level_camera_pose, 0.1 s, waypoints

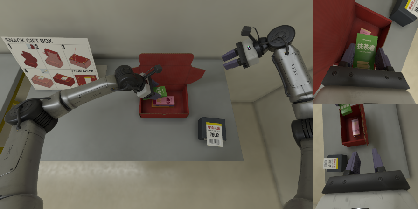R 300 471 380, -74 67 0, 0 0 100, 34. L -6 565 289, 62 78 9, 19 -4 -98, 54. Head 0 69. Camera 751, 0 93 36, 100 0 0
R575618345426567500500500600034 L498641322562578509519496402054 E500500

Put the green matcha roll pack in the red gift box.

L506650323567574503507498400048 E499500
